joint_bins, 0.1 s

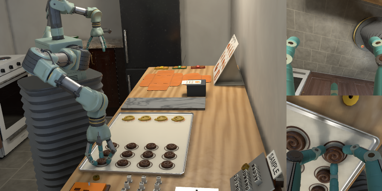R joints 73 142 -110 99 -98 68 -14, -86 -663 20, 0 0 -100, -60 80 0, 40, tips 0 -28 146, 24 14 146, -24 14 146. L joints -24 134 12 95 -75 85 -102, 441 440 247, 0 0 -100, 0 -100 0, 142, tips 0 82 147, 71 -41 147, -71 -41 147. Torso joints 367. Base. Camera -541 -1781 651, 49 82 -31, 85 -53 -7

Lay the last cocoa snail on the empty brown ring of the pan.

128 128 128 128 128 128 128 66 128 127 129 130 130 129 127 129 128 128 128 128 128 128 128 128 255 128 128 128 128 128 128 128 128 128 128 128 128 128
